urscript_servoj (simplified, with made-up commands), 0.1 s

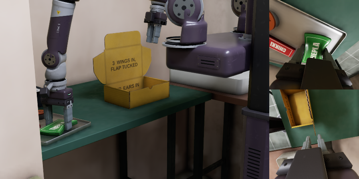R joints 5 42 0 92 19 48 -106, 520 -171 227, 1 24 -97, 100 -3 0, 26. L joints 36 64 3 98 -1 15 -102, 388 428 20, 0 0 -100, -92 -39 0, 63. Torso joints 773. Base. Camera -617 1068 443, 69 -68 -26, -71 -71 -1
right: servoj([0.0801, 0.7395, -0.0068, 1.6098, 0.3283, 0.8370, -1.8498])
right: rq_move(185)
left: servoj([0.6289, 1.1085, 0.0587, 1.7173, -0.0197, 0.2554, -1.7806])
left: rq_move(85)
set_torso([0.773])
set_base([0.000, 0.000, 0.0000])

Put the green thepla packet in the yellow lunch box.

left: servoj([0.6296, 1.1024, 0.0554, 1.7176, -0.0173, 0.2660, -1.7831])
left: rq_move(89)
